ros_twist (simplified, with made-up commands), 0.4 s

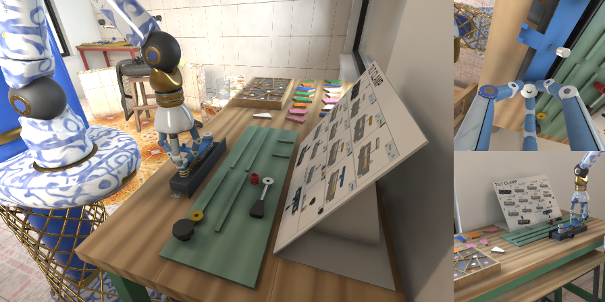R 405 55 927, 0 0 -100, 100 -10 0, 22, tips 0 -19 146, 16 10 146, -16 11 146. Base. Camera 704 -356 1246, -34 79 -52, 93 36 -6

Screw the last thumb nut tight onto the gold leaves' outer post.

twist: {linear: {x: 0.001, y: 0.000, z: -0.001}, angular: {x: 0.00, y: 0.00, z: -1.31}}
gripper: {position: 0.007}
thumb: {thumb_x: 0.000, thumb_y: 0.000, thumb_z: 0.000}
index: {index_x: 0.000, index_y: 0.000, index_z: 0.000}
middle: {middle_x: 0.000, middle_y: 0.000, middle_z: 0.000}
cmd_vel: {linear: {x: 0.000, y: 0.000}, angular: {z: 0.000}}
